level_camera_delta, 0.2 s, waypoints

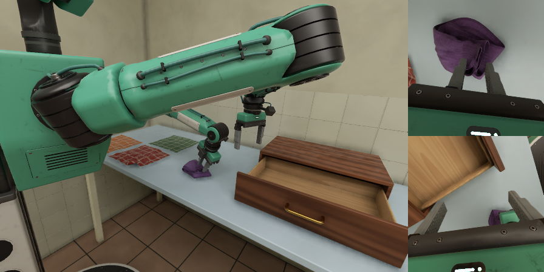R 183 245 694, 0 100 0, -83 0 -56, 110. L 9 406 806, -26 90 35, 55 43 -71, 33. Base. Camera 462, 1 31 95, 100 -4 0

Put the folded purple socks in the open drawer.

R501500499 L505476496495500497502 B500500500
